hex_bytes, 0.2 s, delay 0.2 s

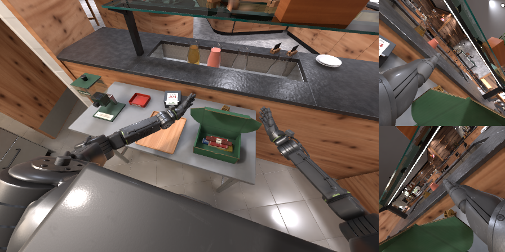R 328 497 392, -84 3 55, 55 8 83, 25, tips 47 87 62, 23 121 81, 4 129 85, -15 122 82, -33 103 71. L 48 499 471, 100 3 2, 2 -9 -100, 23, tips 46 -87 62, 22 -118 85, 4 -129 86, -15 -122 82, -34 -103 72. Base. Head 17 56. Camera 1502, 0 83 56, 100 0 0

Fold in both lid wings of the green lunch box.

8038018B374E7FE813AEE8008008008008008008008008008008008008008008008047F28B98AB8027EAB7F80080080080A803803800800800800800800800800800800800800800800
